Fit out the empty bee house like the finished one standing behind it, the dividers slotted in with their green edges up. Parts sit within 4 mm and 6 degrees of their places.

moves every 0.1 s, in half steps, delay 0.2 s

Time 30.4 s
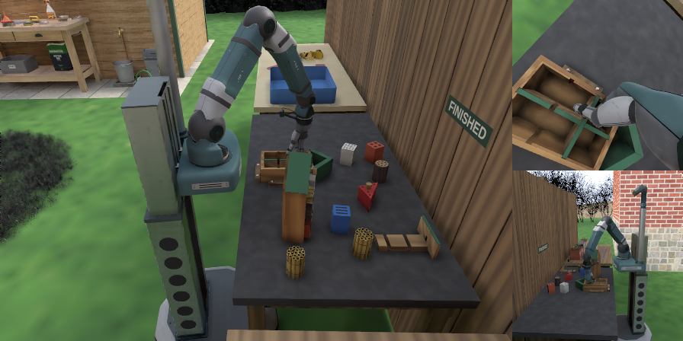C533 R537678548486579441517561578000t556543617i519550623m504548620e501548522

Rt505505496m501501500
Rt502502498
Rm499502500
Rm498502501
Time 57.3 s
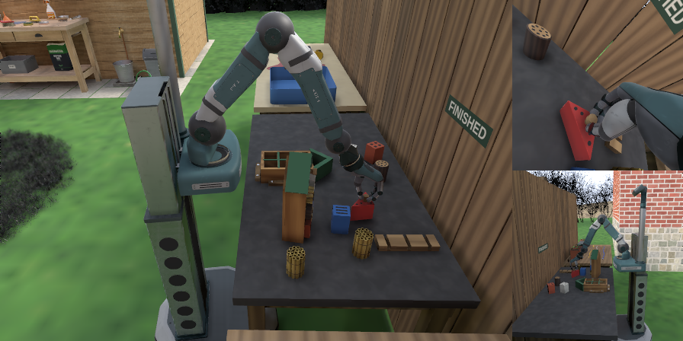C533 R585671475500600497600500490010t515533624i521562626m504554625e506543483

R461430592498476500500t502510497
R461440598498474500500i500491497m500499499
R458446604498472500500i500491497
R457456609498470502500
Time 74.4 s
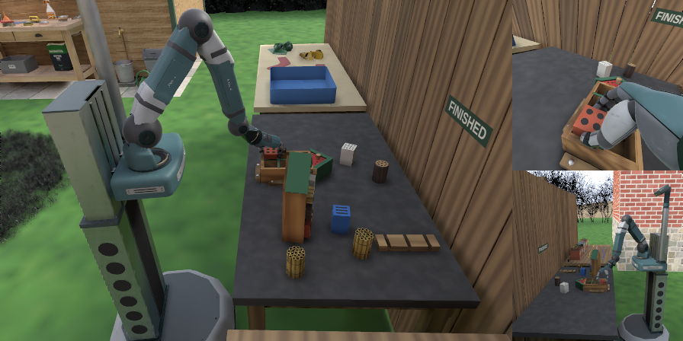C533 R510675551502588548600500495048t516515624i521577625m504578625e456547510

R500500500t501517498i500490499m500494499
R500502500t500507500i500496500m500497500
Rt500499500i500501500m500501500
R498502502500500502500t500498500i500503500m500503500
Rt500496500i500505500m500505500
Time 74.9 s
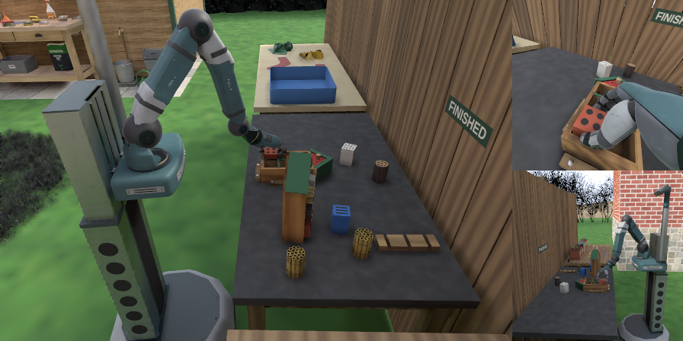C533 R510675551503587548600500494048t516514624i522577625m504578625e456547510

Rt500496500i500506500m500507501
Rt500497500m500507501
Rt500499500m500507501
hold
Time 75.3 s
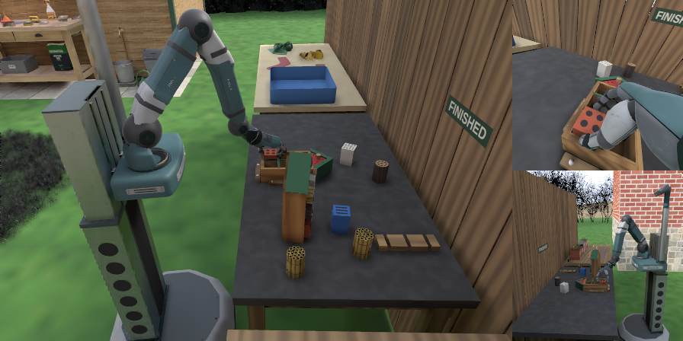C533 R510675551502587548600501494056t515510625i522582625m504580625e456547510

R500488500t500501500m499505500
R502470500m500499500
R515452483494500499500m500497500
R537442462487500497500
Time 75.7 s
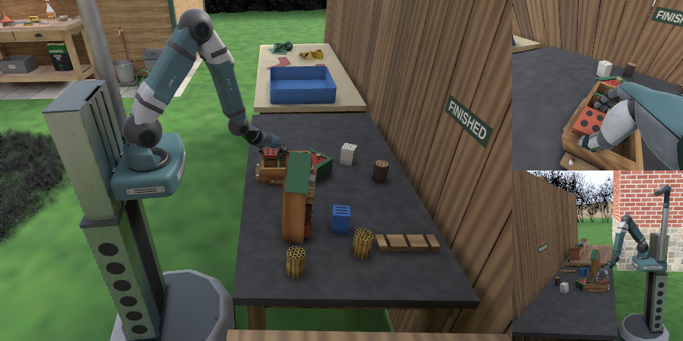C533 R510674551502588548600501494062t515509625i522584625m504587626e455546510

R561450439485504497500
R577468419483508497500
R586482409485510499500
R589488406485512499500
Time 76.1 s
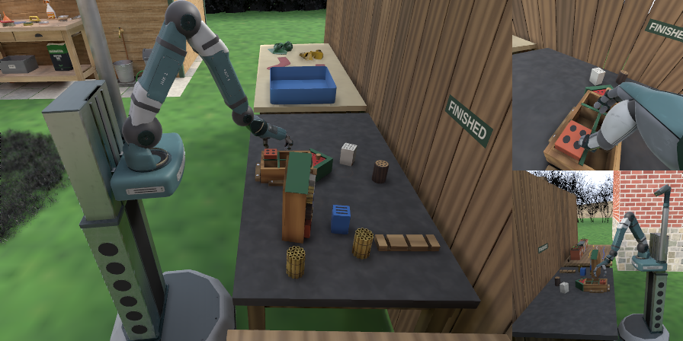C533 R517664544504591542600499493060t515510625i522584625m504584626e449540503

R589490404485512499500
R590492402485510499500
R588494402488510500500
R588494400488510500500
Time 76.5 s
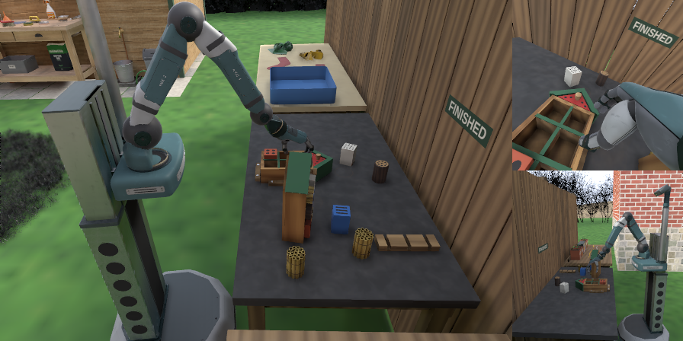C533 R535661525507594532599498486060t515510625i522584625m504584626e453541496

R584494399488508500500
R581494396488506500500
R576494393488506500500
R573494389488506502500
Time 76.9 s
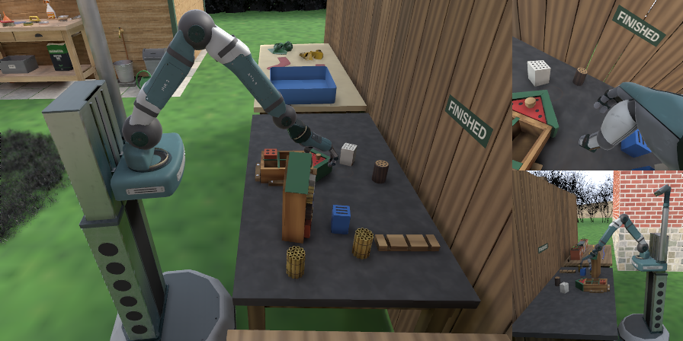C533 R553660505508597523598497480060t515510625i522584625m504584626e461546489

R564494385488506502500
R556494383488504502500
R543492379488504502500
R530494376489506504500
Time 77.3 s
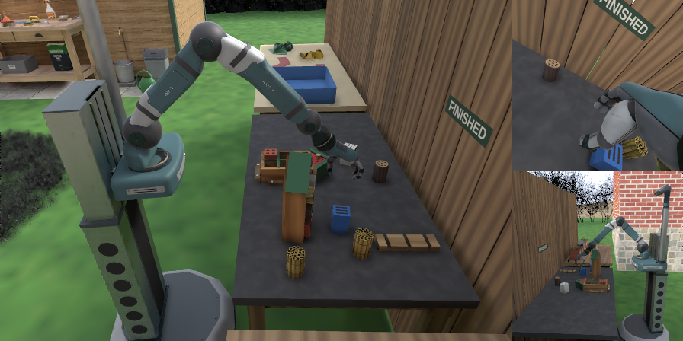C533 R568659482506599514597497476060t515510625i522584625m504584626e469552482

R513496371489506504500
R500500371489506504500
R494510379491506504500
R495522393493506504500
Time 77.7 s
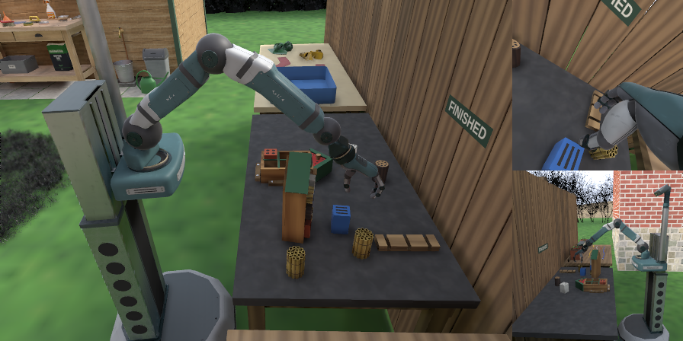C533 R575657456503600506596499472060t515510625i522584625m504584626e472557472

R497528425495504503500
R496530460
R497520484498500500500
hold
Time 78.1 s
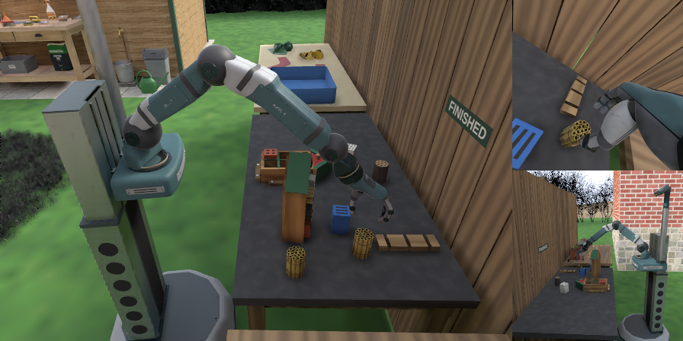C533 R574661435500600500595500468060t515510625i522584625m504584626e474562464

R500500498
hold
R500500500t500498500i499502500m500502500
R500514500
R498532500
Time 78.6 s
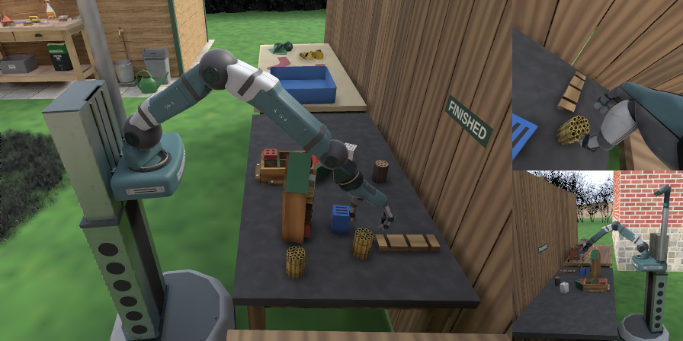C533 R574664433500600500595500468060t515510625i522584625m504584626e475563462

R498550500
R500560500
R500550500
R500530500
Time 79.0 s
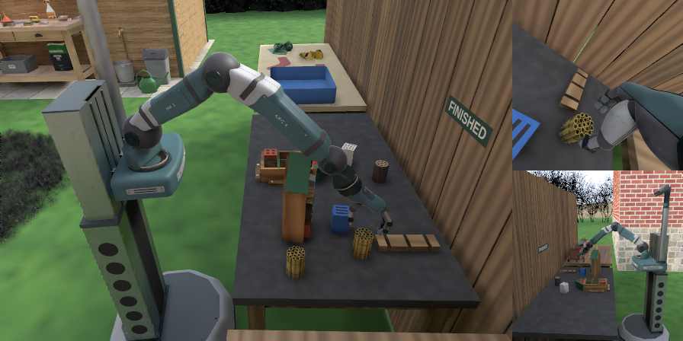C533 R573671433500600500595500468063t515508625i521586625m504586626e478568461

R498512500
R500504500
hold
hold
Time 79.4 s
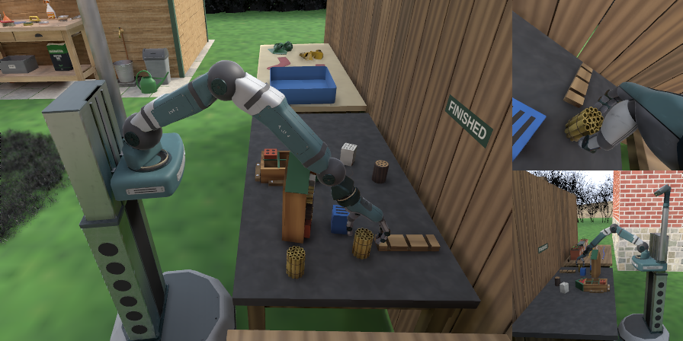C533 R573677433500600500595500468063t515508625i521586625m504586626e480570461

Rt500503500i500496500m500496500
Rt500505500i500495500m500495500
Ri500495500m500495500
Rt500504500i500495500m500495500
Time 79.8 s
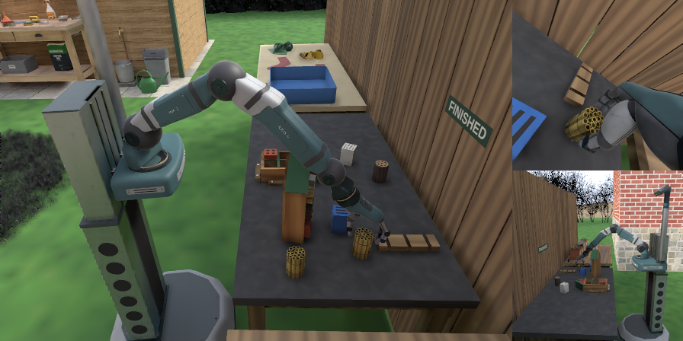C533 R573677433500600500595500468060t515509625i521584625m504584626e480570461

Rt500504500i500495500m500495500
Rt500504500i500495500m500494500
Rt500499500i501499500m500494500
Ri500501500m500494500
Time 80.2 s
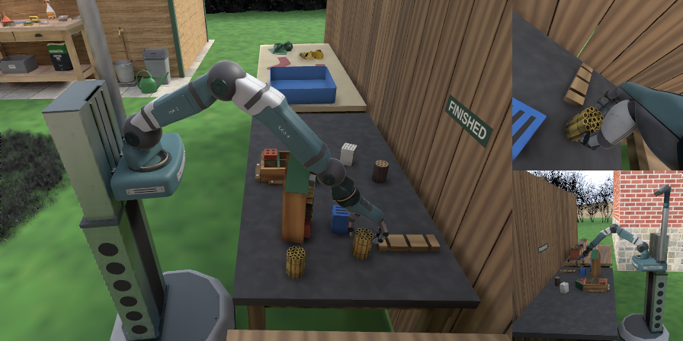C533 R573677433500600500595500468049t515514625i521578625m504578626e480570461

Rt500504500i500498500m500499500
Rt500510499i500495499m500500499
Rt500511499m500500499
R500500498506508499500i500494500m500497499
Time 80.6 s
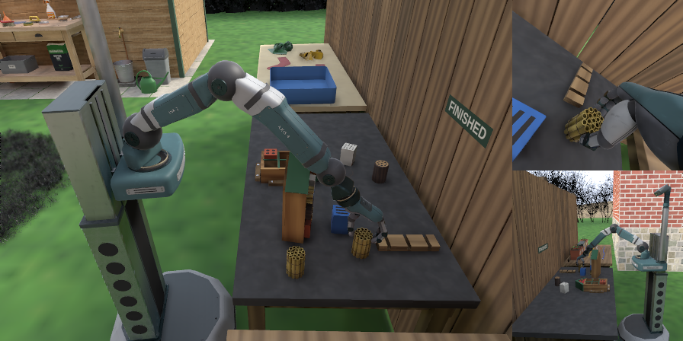C533 R573677433500600500595500468048t515513625i521577625m504575626e480570461

R501502496511518496500i500494500m500496499
R501502494519530492500t501508499
R497502495524538487500
R495502495522534487500
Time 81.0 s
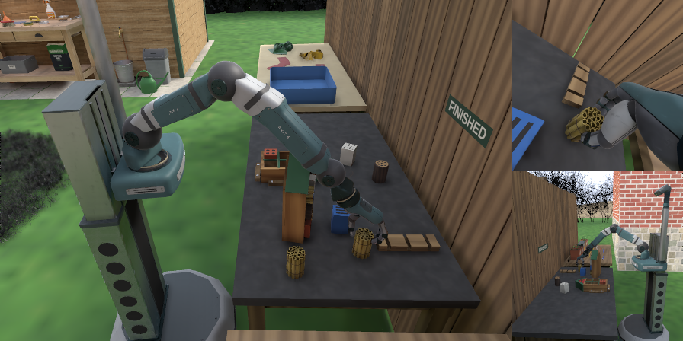C533 R574677433502600505592500460046t515515624i521577626m504575625e480570461

R496500499516524491500
R501486506
R506468519502500498500
R516450548500490500500
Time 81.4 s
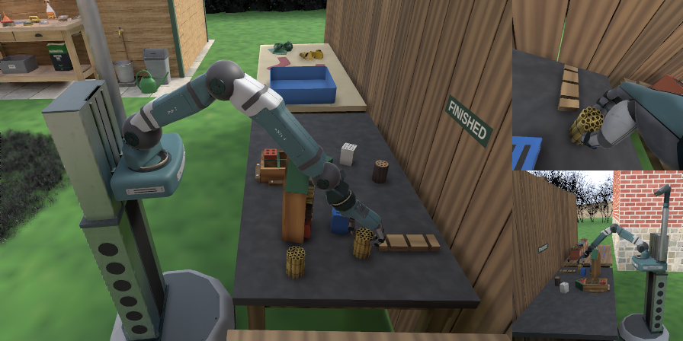C533 R573677433513598518581500441046t515515624i522577626m504575625e479569460

R527440580498484502500
R533442601498480502500
R535448611498480500500
R530454616500480500500
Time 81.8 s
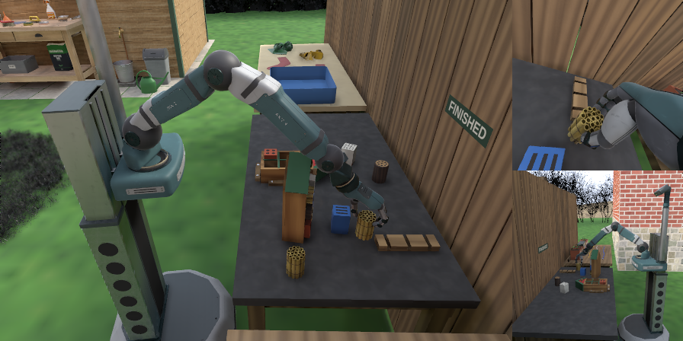C533 R577667445511598518585500448046t515515624i522577626m504575625e477565465

R522458620500478500500
R504462620498478500500
R482466620498478500500
R456472615498480500500
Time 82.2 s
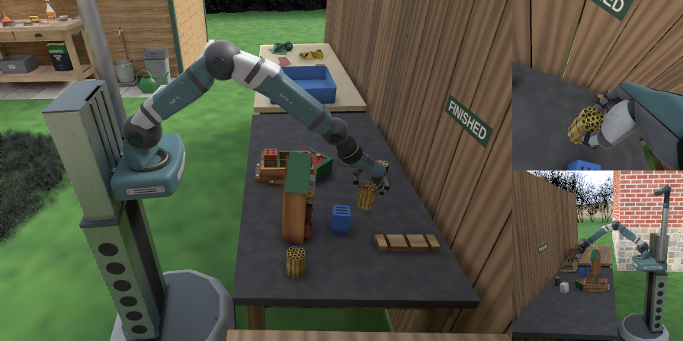C533 R583658468508598519592500462046t515515624i522577626m504575625e477561475

R438478608498480500500
R425482601498480500500
R415486593498482502500
R405488587498482502500
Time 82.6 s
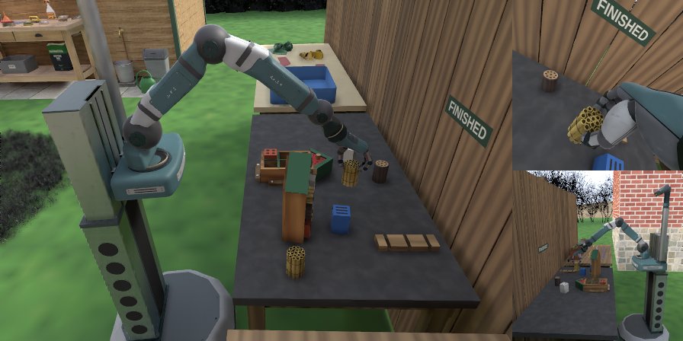C533 R573652491505598518597499477046t515515624i522577626m504575625e470553484

R400492580498482500500
R395494574498480500500
R392496573498480502500
R392498571498480502500
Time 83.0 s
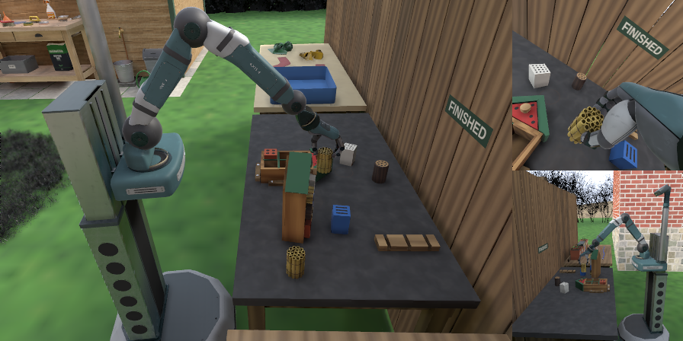C533 R553650508503598517599499490046t515515624i522577626m504575625e458543490

R392500571498478502500
R392502569498476502500
R394506569498476500500
R408508561498478500500
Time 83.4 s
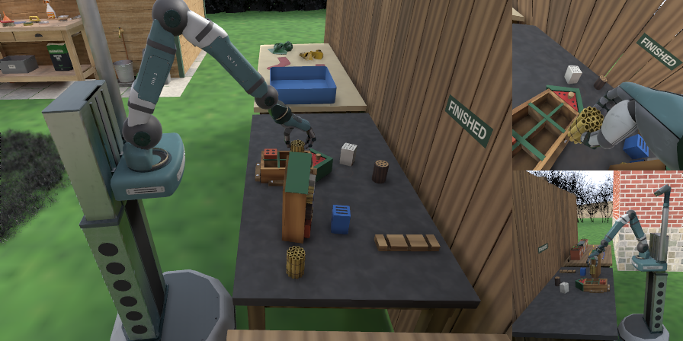C533 R531650522500599516600499506046t515515624i522577626m504575625e444536493

R426512550498482502500
R448516537500486502500
R466518525500492500500t502508499i499494499m501498500
R480516514500496502500
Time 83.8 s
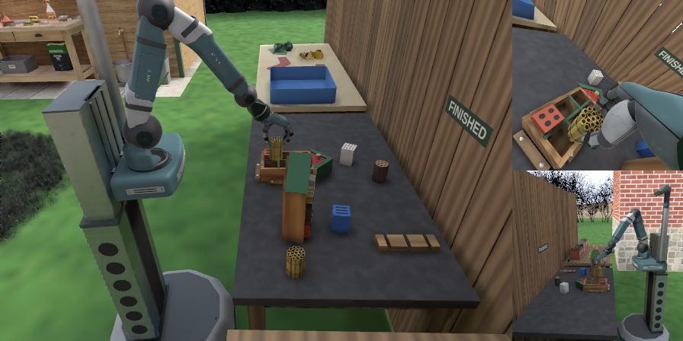C533 R512652534497599514598500521046t515515624i522577626m504575625e435533495

R491514506500498502500
hold
R500502502
hold
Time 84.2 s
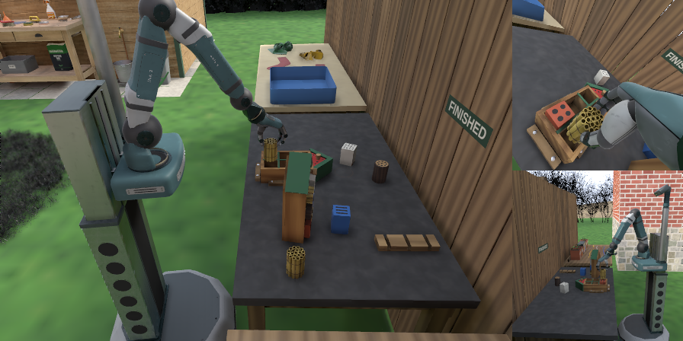C533 R510655536496599514597500524046t516515624i521577626m505575626e435533496

Rt500508499
hold
R502502498502502500500
R503504495504506499500
R503510493
R501518496
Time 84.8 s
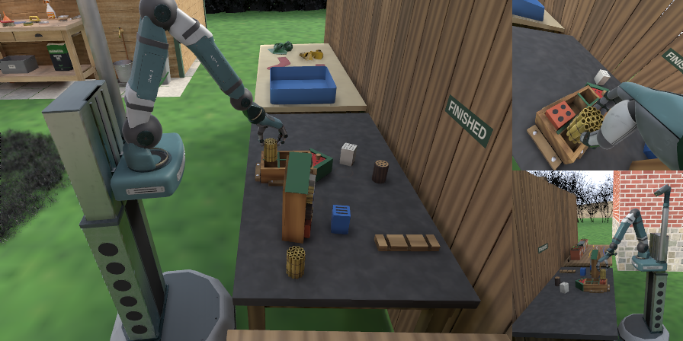C533 R510655536497599514597500523046t516515624i521577626m505575626e436534496

R500522498
R500524500
R500524500
R498526502
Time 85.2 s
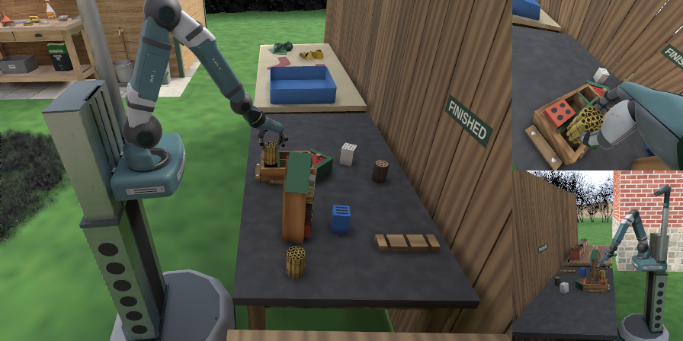C533 R510658535497599516598500521046t516515624i521577626m505575626e439535497

R498534502
R498546502t499508499
R500550502
R500548502
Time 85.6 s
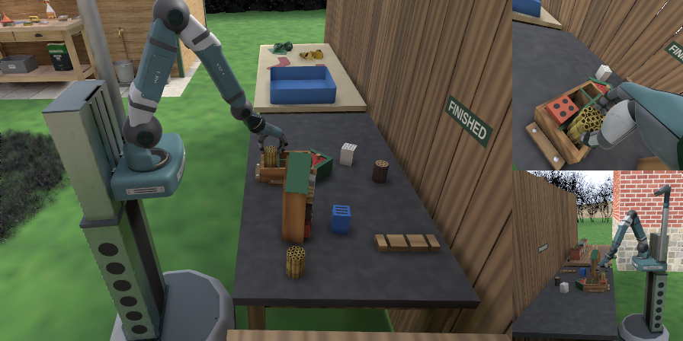C533 R510666535497599516598500521046t516515624i521577626m505575626e446538500

R500536500
R500524500
R500512500
hold
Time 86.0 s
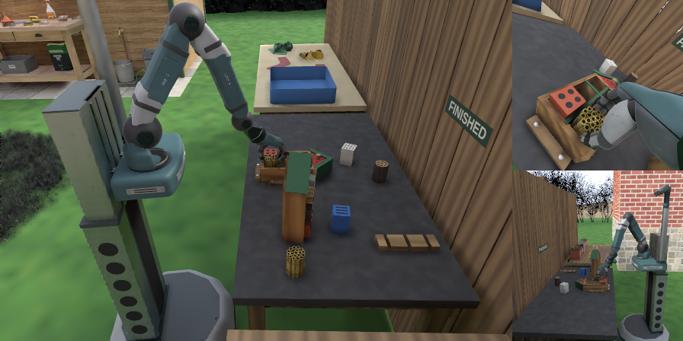C533 R510674536497599516598500521046t515515624i521577625m505575626e452542503

hold
Rt501507500
Rt500503500i500498500m500499500
Rt500499500i500501500m500501500
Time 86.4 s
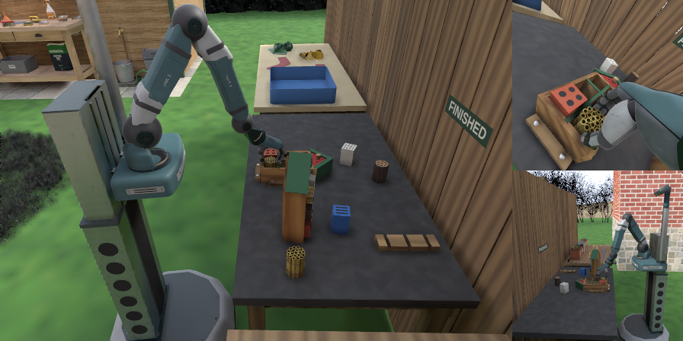C533 R510676536497599516598499521046t515514624i521577625m505575625e454543504

Rt500497500i500503500m500503500
Rt500495500i500505500m500505500
R500500500t500495500i500506500m500509500
Rt500498500i500504500m500509500
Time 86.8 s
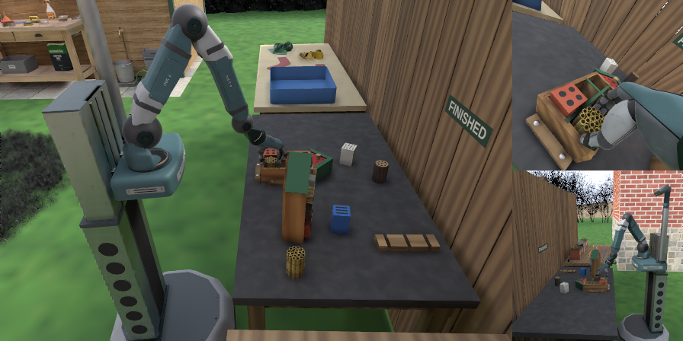C533 R510676536497599516598500521050t515512624i521579626m505576625e453543504

Rm499508500
Rt500501500m499501500
R500488500t500501500
R500472500m500497500
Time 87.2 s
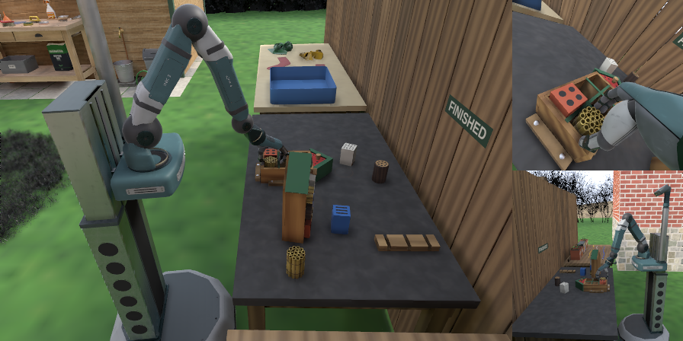C533 R510676536497599516598500521060t515509624i521583626m504586625e454543504

R499442496
R498414492498498498500
R502396479496498499500
R503390463494500499500
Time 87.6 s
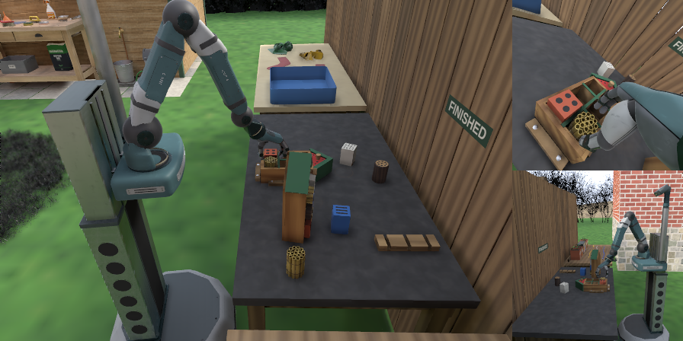C533 R510667535497599516598499521058t515510624i521583626m504583625e448540501

R505394446494504499500
R507400435493506497500
R509408425493510497500
R510412418494512499500
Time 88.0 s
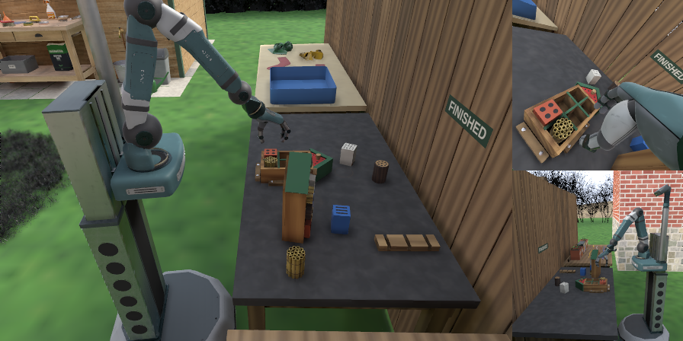C533 R511645527499599512598499520058t515510624i521583626m504583625e428531491

R511416412492514500500
R512420408492514500500
R513428402492516500500
R515434395492518500500
